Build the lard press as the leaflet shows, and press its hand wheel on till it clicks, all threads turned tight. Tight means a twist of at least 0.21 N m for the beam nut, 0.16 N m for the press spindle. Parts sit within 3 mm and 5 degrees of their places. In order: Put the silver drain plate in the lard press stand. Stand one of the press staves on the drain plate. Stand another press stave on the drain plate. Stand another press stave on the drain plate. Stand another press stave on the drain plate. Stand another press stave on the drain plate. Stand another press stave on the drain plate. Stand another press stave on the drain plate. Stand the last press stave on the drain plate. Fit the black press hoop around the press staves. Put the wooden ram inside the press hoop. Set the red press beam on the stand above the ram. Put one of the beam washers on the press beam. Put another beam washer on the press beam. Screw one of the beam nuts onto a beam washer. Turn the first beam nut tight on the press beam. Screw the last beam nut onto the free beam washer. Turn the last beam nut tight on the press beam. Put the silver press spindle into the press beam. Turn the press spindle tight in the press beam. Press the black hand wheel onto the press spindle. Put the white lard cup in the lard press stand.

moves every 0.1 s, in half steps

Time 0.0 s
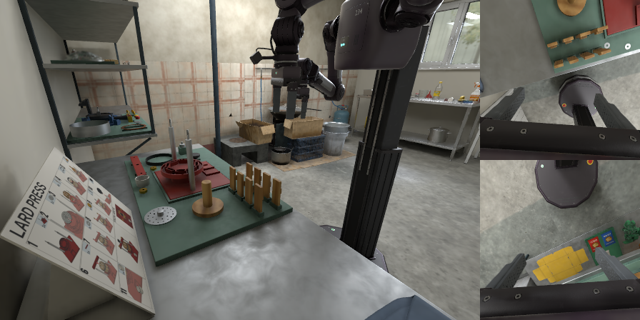C521 R567546518500600500517500402110e630523575 L532528418500600500483500599110e596434391

R502500502 L502498502
L505498488
L509498468
R502498502 L510498455
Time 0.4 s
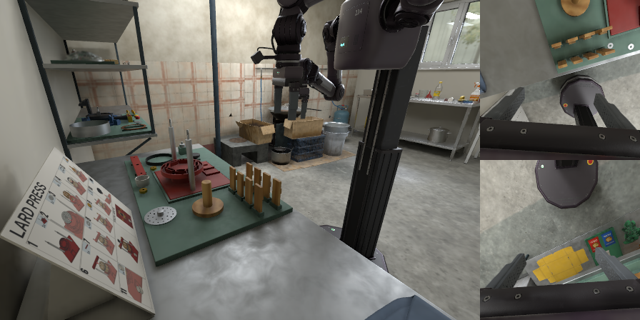C521 R567546518500600500517500402110e630523575 L532528413500600500483500599110e598434390

L510498457
L507498472
L504498490
hold
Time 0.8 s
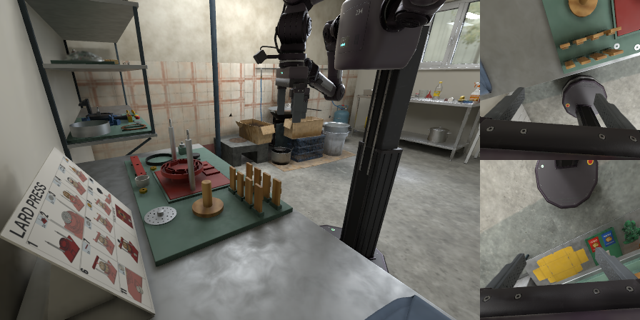C521 R567546518500600500517500402110e630523575 L533528407500600500483500599110e601435388

hold
hold
hold
hold
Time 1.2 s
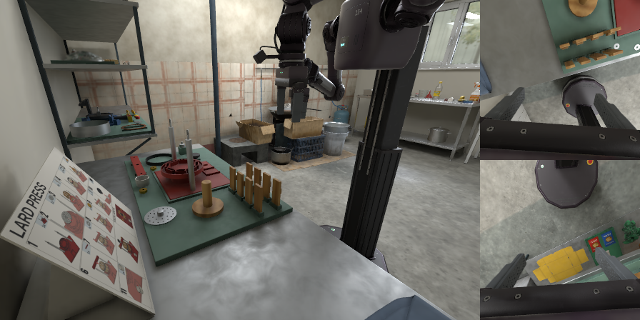C521 R567546518500600500517500402110e630523575 L533528407500600500483500599110e601435388

L504496504
hold
hold
hold
R500500502
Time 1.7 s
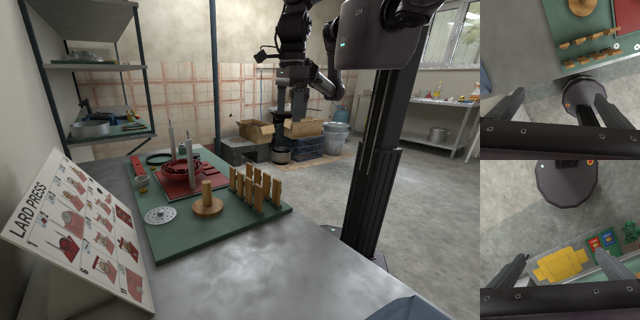C521 R567546518500600500517500402110e630523575 L534527408500600500483500599110e601435388

R494500502500498504500
R484500503500494508500
R470502503499490512500
R458504502499486518500e473500517
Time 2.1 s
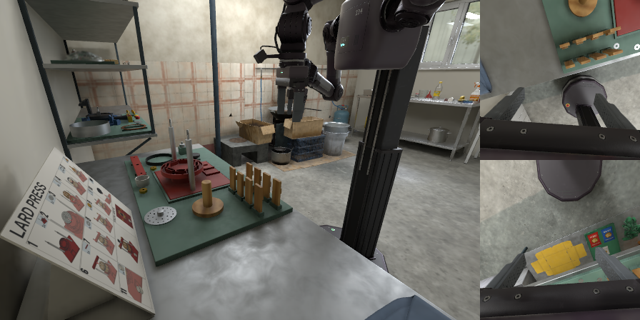C521 R562547518493600500523501403110e628523576 L534527408500600500483500599110e601435388

R448502496501478524500e461500526
R437498489503464528500e455500522
R433496477503450532500e451498518
R436494463507436532500e447496516
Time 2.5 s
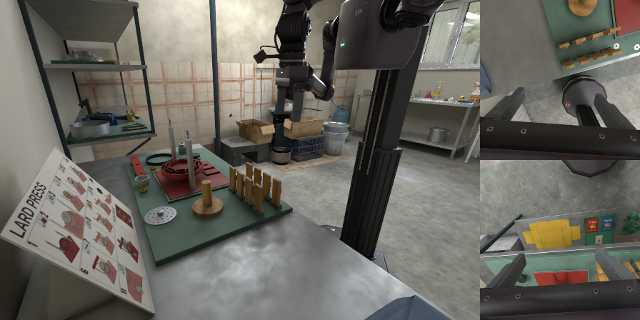C521 R548547513472596497551512415110e619523582 L533528408500600500483500599110e601435388

R442492453511428532500
R449492444514422533500 L504498502
R457494438518414533500
R461496436524408535500
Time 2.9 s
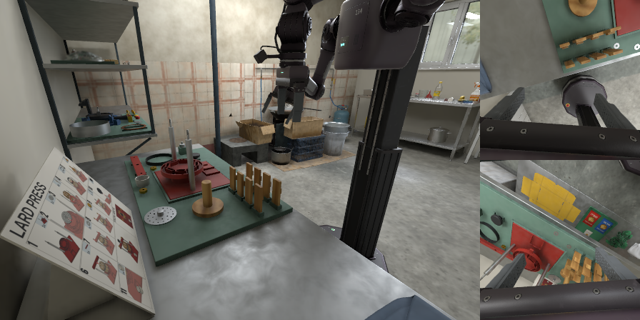C521 R536545500454587484585538464110e606521584 L534527408500600500483500599110e601435388

R467500435526404535500e436484511
R475504439530400537500e440482511
R483510443534396536500e438478509 L502498504
R488518453538394536500e436472509
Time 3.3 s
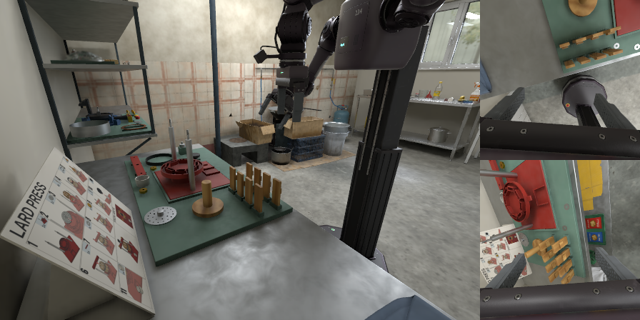C521 R531547486450580467569560541110e591517587 L534527408500600500483500599110e601435388

R494528464542394536500e436466511
R497536480544392534500
R498542500543392530500
R499546522543394526500
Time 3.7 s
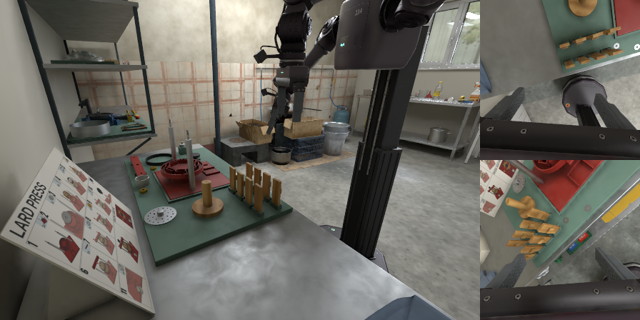C521 R529556483462582456496546589110e577508590 L534527408500600500483500599110e601435388

R498546542543398522500
R497544562543400518500e445442515
R494538582541404512500e449438514
R489530601538408504500e455436514
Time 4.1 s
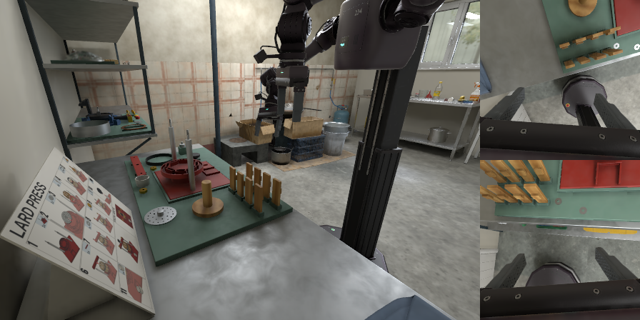C521 R527566498483592463428514568110e565495594 L534527408500600500483500599110e601435388

R487518613534414498500e461436514
R487504621530422495500e467436516
R490492627526428489500e471438513
R490476633521436483500e475438513
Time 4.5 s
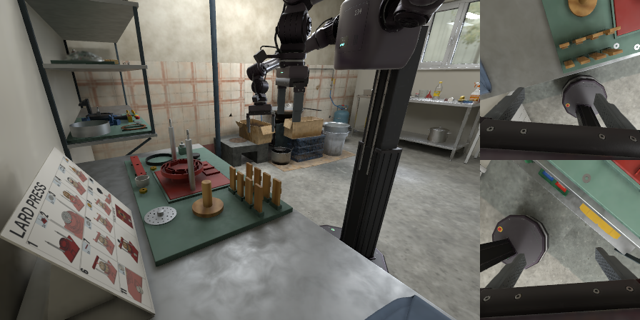C521 R524566525506598481402509518110e558481599 L534528408500600500483500599110e601435388

R486464637517450481500e481434517
R480458637513476481500e487432521
R468464636515510487500e497436524
R458478626518544499500e503442526
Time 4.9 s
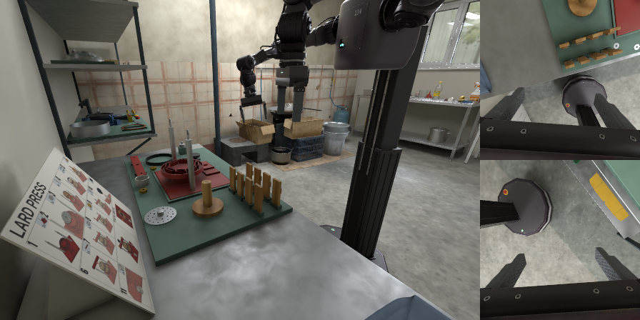C521 R517558555518598493403519513110e557466605 L534527408500600500483500599110e602435388

R457490612518562507500e511454528
R462494594514562509500e511468522
R468496582513558511500e513474519
R473496571511552512500e509480516
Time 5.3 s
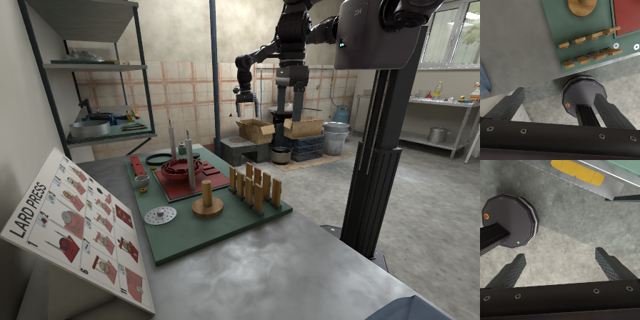C521 R509557576508600497419508557110e560457612 L534527408500600500483500599110e601435388

R479496565508546510500e511484514
R485494557504540508500e509486512
R488496549504534508500e506484508
R492496540504528506500e504488504
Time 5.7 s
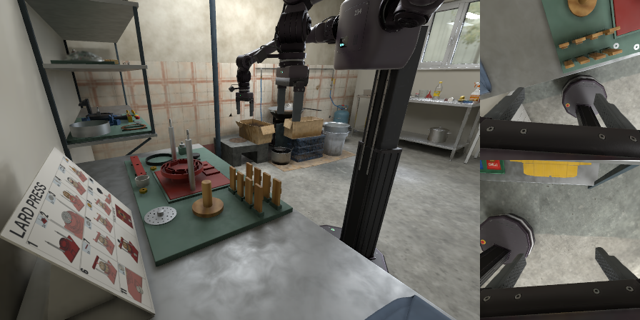C521 R505556588502600499439502579110e563453616 L534527408500600500483500599110e601435388

R495496528502520504500e502496502
R499496520500514504500e502496502
R501498512500508502500
hold
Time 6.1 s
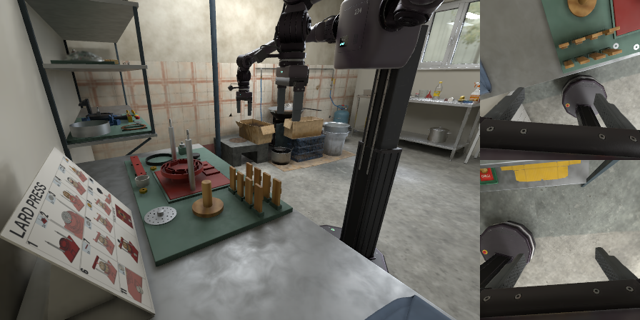C521 R504556592500600500446501584110e565452617 L534527408500600500483500599110e601434388

hold
hold
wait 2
R504496500
R506496500
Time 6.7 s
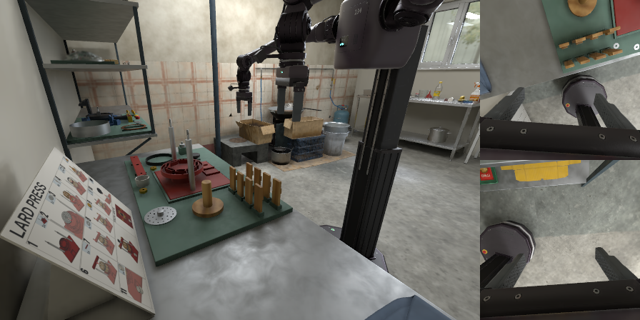C521 R504556592500600500446500584110e565452617 L534527408500600500483500599110e601434388

hold
hold
hold
B501500502
B504501509
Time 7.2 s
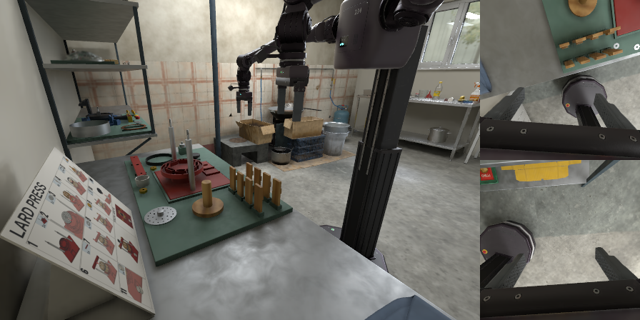C521 R503556591500600500446500584110e565452617 L534527408500600500482500598110e601434388

R502498498 B509502519
B514503529
B519504539
B523505548
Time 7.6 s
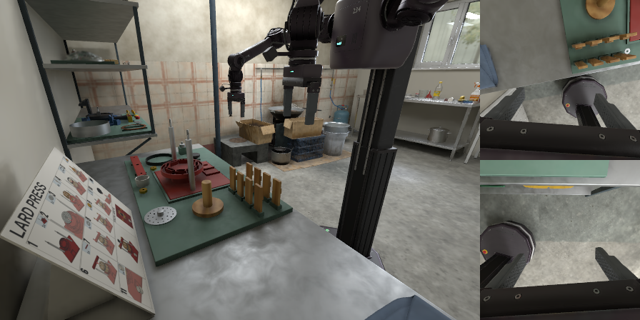C521 R489556574500600500438501578110e550452608 L538527394500600500472500596110e606434382

B527506555
B530507562
B533508568
B534509572
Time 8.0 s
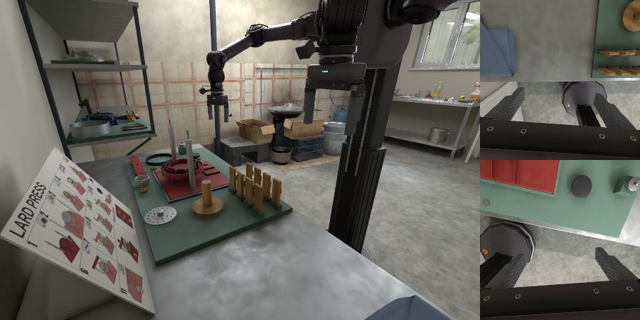C521 R467556536501600500423501564110e521452583 L551527370500600500454500589110e619434372

B536509575
B537509577
B537510578
B536510576
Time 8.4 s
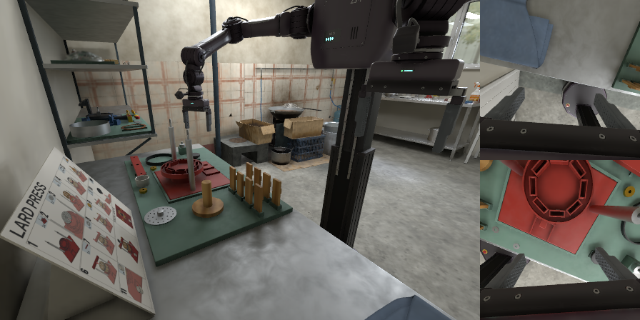C521 R451556485501600500410501544110e493452544 L572527343500600500434500575110e638434362

R506496502 B535509574
B533508570
B530507564
B528507558
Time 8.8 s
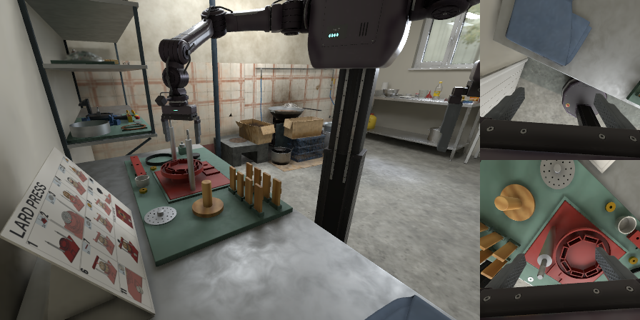C521 R448556438501600500403500524110e475452504 L596528325500600500420500559110e657434358

B524506551
B520504542
B516503533
B512502523
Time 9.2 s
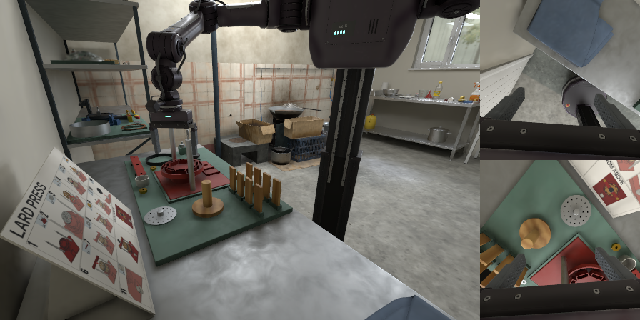C521 R450556413500600500401500513110e469452477 L610528318500600500413500550110e669434357

B506501513
hold
hold
hold
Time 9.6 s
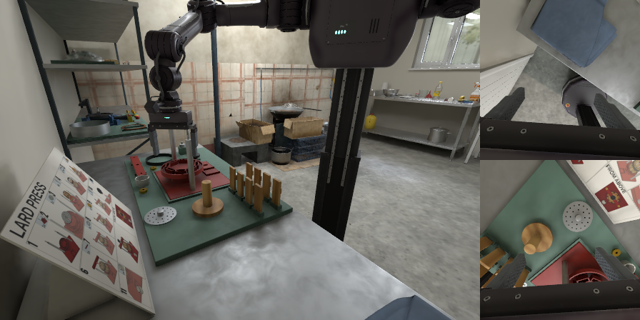C521 R451556409500600500401500511110e469452472 L613527317500600500412500548110e671434357

hold
hold
hold
hold
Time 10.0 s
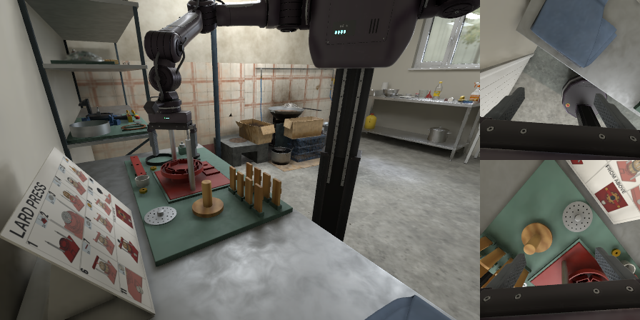C521 R451556408501600500401500511110e469452472 L613528317500600500412500548110e671434357

hold
hold
hold
R502502502 L502502502
